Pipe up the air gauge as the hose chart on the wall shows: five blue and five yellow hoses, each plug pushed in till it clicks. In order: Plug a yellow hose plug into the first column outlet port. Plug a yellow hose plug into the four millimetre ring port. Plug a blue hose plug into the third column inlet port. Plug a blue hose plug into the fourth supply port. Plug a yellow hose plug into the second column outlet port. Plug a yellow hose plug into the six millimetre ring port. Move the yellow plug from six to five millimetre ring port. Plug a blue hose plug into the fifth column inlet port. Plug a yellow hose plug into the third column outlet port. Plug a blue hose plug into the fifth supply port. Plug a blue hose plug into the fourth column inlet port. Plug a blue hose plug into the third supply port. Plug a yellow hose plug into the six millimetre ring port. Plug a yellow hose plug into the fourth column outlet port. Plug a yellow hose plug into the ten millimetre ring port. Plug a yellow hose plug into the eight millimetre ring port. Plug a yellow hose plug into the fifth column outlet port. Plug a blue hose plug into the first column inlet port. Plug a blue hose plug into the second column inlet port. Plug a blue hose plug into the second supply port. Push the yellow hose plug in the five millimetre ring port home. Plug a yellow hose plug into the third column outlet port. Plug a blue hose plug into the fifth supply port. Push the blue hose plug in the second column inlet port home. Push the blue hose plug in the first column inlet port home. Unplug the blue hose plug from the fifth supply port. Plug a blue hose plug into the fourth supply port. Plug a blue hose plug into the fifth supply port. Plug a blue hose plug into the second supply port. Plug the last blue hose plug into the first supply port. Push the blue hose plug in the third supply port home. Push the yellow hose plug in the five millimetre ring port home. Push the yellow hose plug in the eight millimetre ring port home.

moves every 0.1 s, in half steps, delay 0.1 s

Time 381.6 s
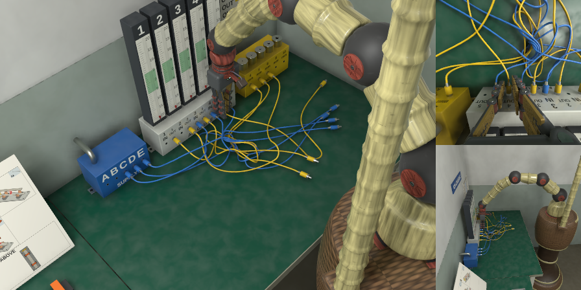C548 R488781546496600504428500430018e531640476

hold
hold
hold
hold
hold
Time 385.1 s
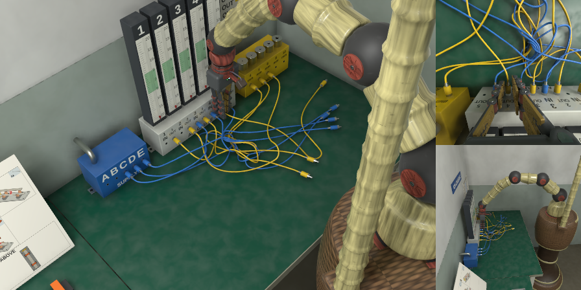C548 R488781546496600504428500430018e531640476

hold
hold
hold
hold
hold
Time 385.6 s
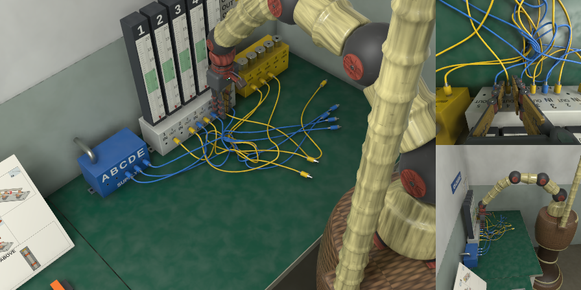C548 R488781546496600504428500430018e531640476

hold
hold
hold
hold
hold
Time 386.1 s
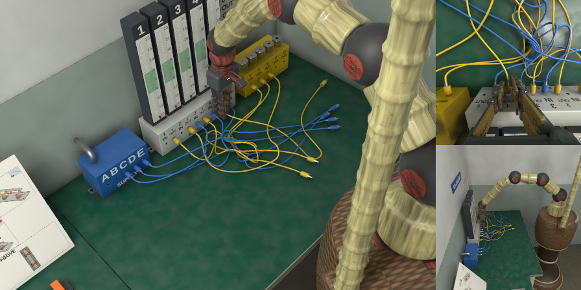C548 R488781546496600504428500430018e531640476

hold
hold
hold
R505472495
R509448493500500502514
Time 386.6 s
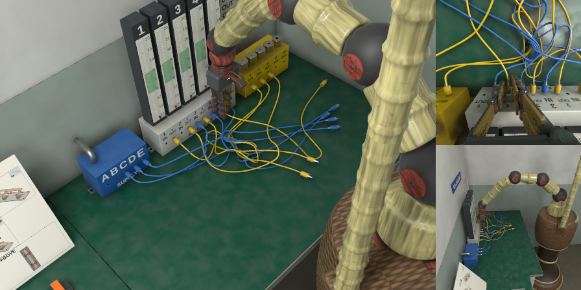C548 R488781545496600504428500430018e531640476

R520432481
R533436465
R553450446
R567468430498500498500
R570484425
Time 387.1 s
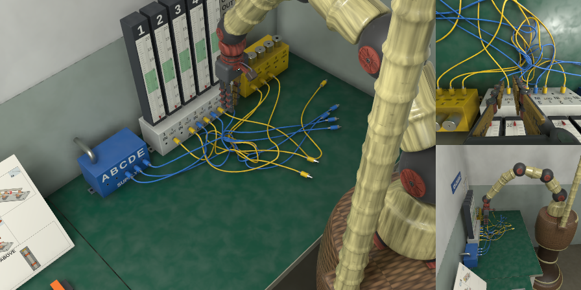C548 R496766536495600505428500430023e537624470

R563490433
R551494446
R537494462
R520496481
R507498493
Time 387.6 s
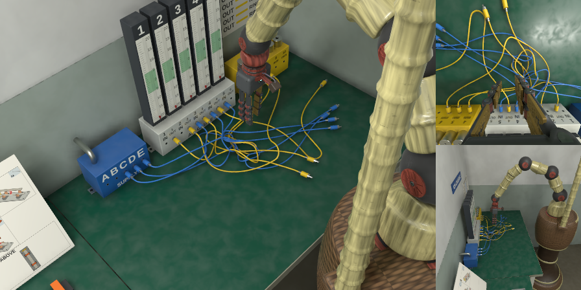C548 R510765522496600504428500430032e544613463

hold
hold
B500499500
B504491500
B509478500
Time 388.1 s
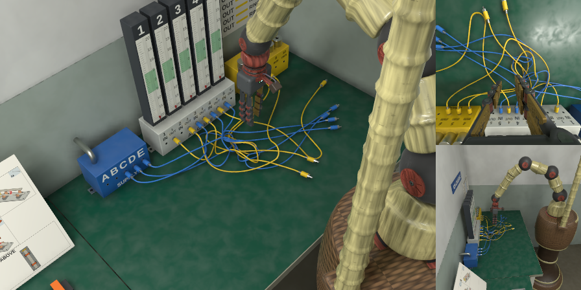C548 R510765522496600504428500430032e544612462

B514467501
B515465500
B512471500
B506485500
hold
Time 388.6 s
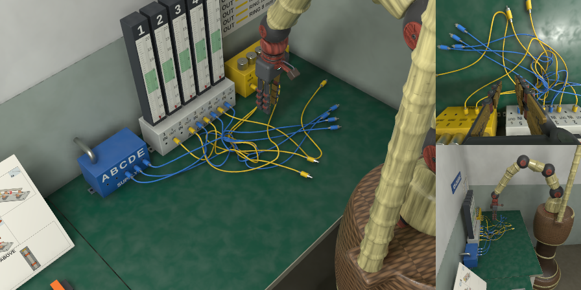C548 R523765535495600503428499430032e556613474

hold
hold
hold
hold
hold
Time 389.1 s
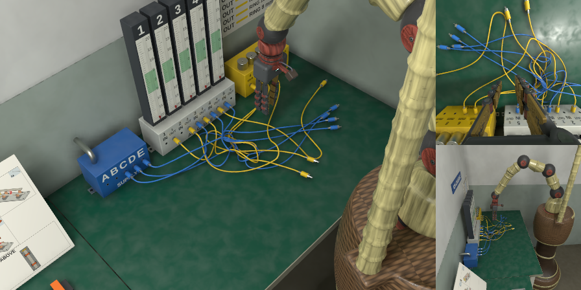C548 R522765533496600504428500430032e556612474

hold
hold
R518496516
R540498537500502500500
R554498551500510500500
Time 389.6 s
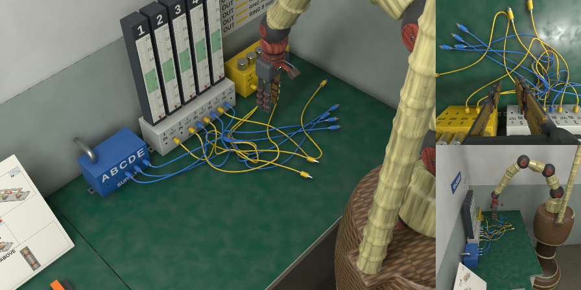C548 R524765536496600504428500430032e557613475

R560500554500520500500
R560498556500534500500
R560498556500546500500
R558498556502554500500
R558498554502556500500
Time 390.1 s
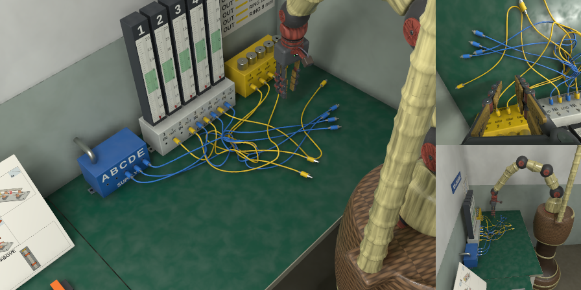C548 R540765551497600504411499454032e565616482

R558498552502558500500
R556498551500558500500
R554496551500558500500
R554498551502558500500
R556500551502558498500
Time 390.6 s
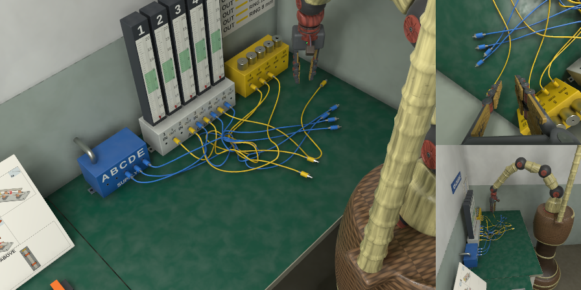C548 R555766566500600505400499508032e573621489

R556498553500558498500
R556502555502554500500
R556508553502550500500
R551518545502540500500
R540528537502528500500
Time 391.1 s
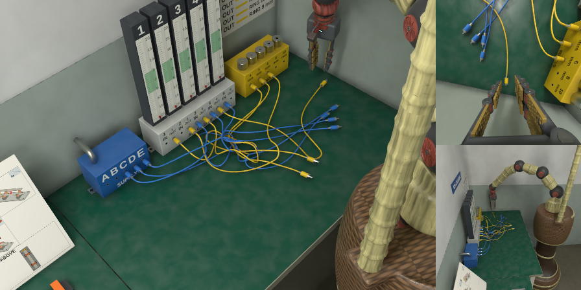C548 R570768580503600504417500555032e580629497

R523536521
R509534507502504500500
R502522498
hold
hold
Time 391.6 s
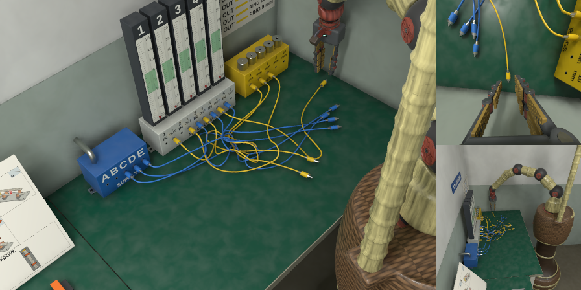C548 R574776585503600504422500563032e583638502

hold
hold
hold
R498496498
R498496498
hold
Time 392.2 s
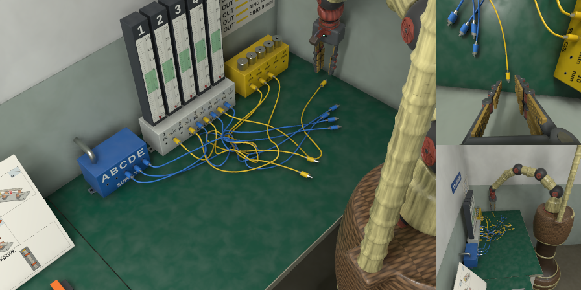C548 R574776585503600504422500563032e583638501

hold
R497516492500498500494
R492536487
R492552483500498500500
R492552489500496500500
R495544491
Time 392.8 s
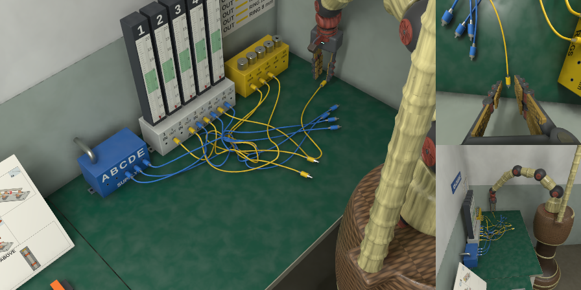C548 R572783583503600504421500562028e582643503

R497530494
R500512498
hold
hold
R499498496500500500473
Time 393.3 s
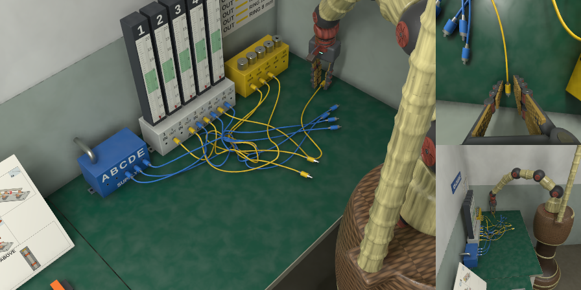C548 R572791582503600504421500561026e581648504

hold
hold
hold
R502498498
hold
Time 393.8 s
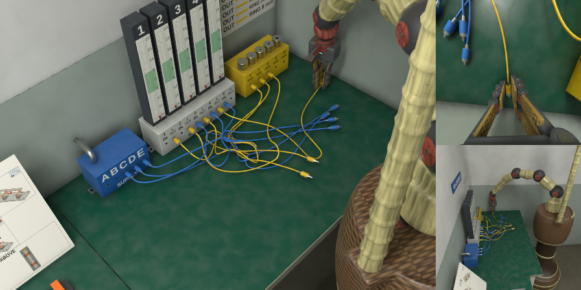C548 R572791582503600504421500561013e581648504

hold
hold
hold
hold
R496474501
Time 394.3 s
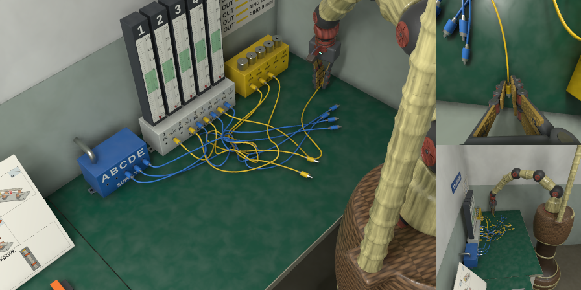C548 R572791582503600504421500561012e581648504

R490452503
R485442506500494500500
R483454506500486500500
R481466509500468500500
R479476509500448500500
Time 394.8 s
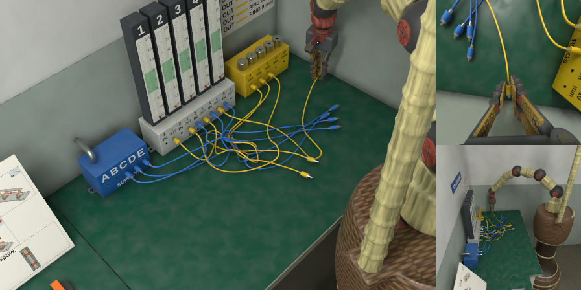C548 R568781584503600504416500554012e580642502

R479482509500436500500
R479486509500430500500
R477490509500428500500
R477494509500426500500
R477496511502426500500
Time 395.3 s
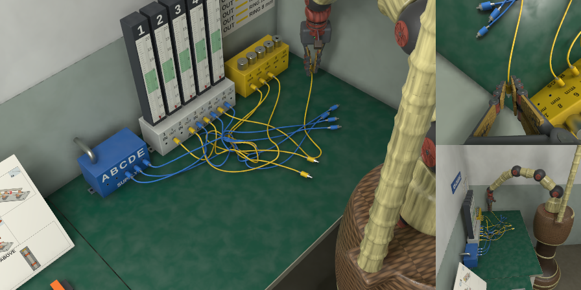C548 R562778587500600505400500494012e578642502

R475498512502428500500
R477500511500434500500
R479500511500442500500
R478502513500456500500
R476504517502472500500
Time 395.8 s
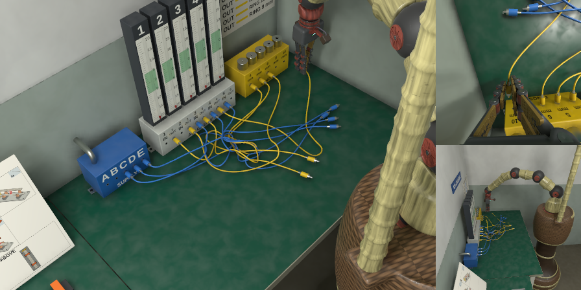C548 R556778591497600504421500438012e576646504

R478510517502486500500
R482510517
R487506510
R494502503
hold
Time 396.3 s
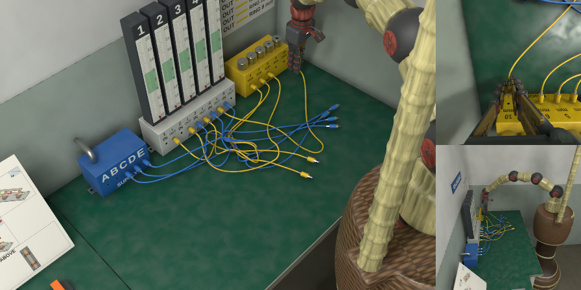C548 R551781595497600504428500431012e573653506

R502496498
hold
hold
hold
hold
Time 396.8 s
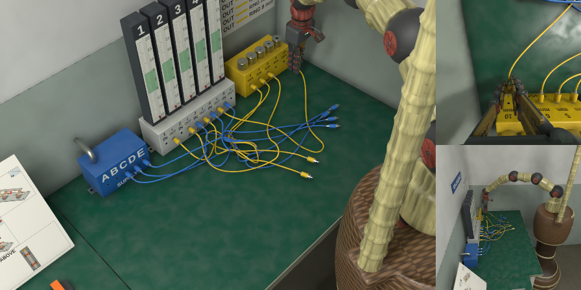C548 R551781595497600504428500431012e573654506

hold
hold
hold
hold
hold
